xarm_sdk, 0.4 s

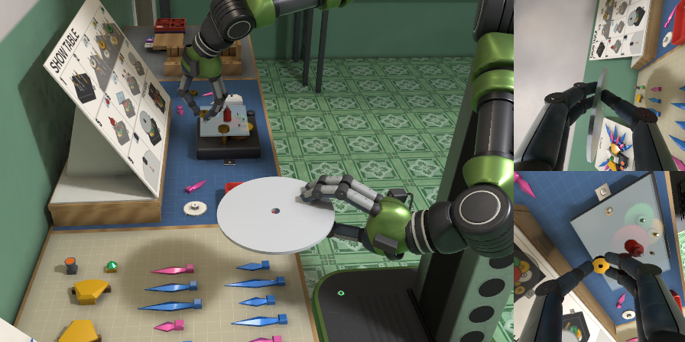R 541 -128 85, 0 0 -100, -93 38 0, 14, tips 0 -16 144, 12 15 146, -12 14 146. L 384 335 177, 88 -45 17, 15 -8 -98, 0, tips 0 9 144, 12 -7 146, -12 -6 146. Base. Camera 528 928 625, -9 -83 -56, -100 9 2
right.set_servo_cartesian([540.9, -128.5, 85.0, 179.9, -0.2, -112.3])
right.set_gripper_position(92)
right.move_thumb(0.0, -16.1, 144.4)
right.move_index(11.5, 15.5, 146.3)
right.move_middle(-11.5, 13.9, 145.9)
left.set_servo_cartesian([383.6, 335.5, 177.0, -80.0, -0.2, -117.3])
left.set_gripper_position(0)
left.move_thumb(0.0, 8.6, 143.8)
left.move_index(11.5, -7.2, 145.5)
left.move_middle(-11.5, -6.5, 145.7)
base.move(0.0, 0.0, 0.0)

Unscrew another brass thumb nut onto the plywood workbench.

right.set_servo_cartesian([542.1, -131.4, 102.4, 179.9, -0.2, -112.4])
right.set_gripper_position(3)
right.move_thumb(0.0, 4.5, 135.3)
right.move_index(11.5, -2.4, 139.1)
right.move_middle(-11.5, -1.5, 139.2)
left.set_servo_cartesian([383.8, 335.5, 177.2, -80.0, -0.1, -117.3])
left.move_thumb(0.0, -16.4, 129.7)
left.move_index(11.5, 19.5, 129.0)
left.move_middle(-11.5, 15.7, 133.5)
base.move(0.2, -0.2, 0.0)
